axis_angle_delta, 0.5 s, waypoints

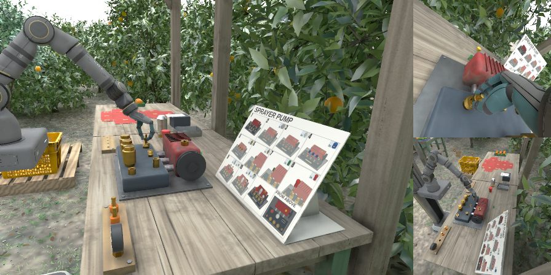R 558 8 105, 3 3 -100, 87 -50 1, 11, tips 12 26 104, 20 50 106, 5 50 105. Base. Camera 396 -1092 412, 35 90 -27, 93 -36 3

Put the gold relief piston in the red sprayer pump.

position: -0.1 0.0 -1.2; rotation: 0.75 0.34 0.57 0.1; gripper: 0.0; thumb: 0.2 1.8 -0.6; index: -0.2 -1.0 -0.3; middle: -0.1 -0.6 -0.3
base: 0.0 0.0 0.0
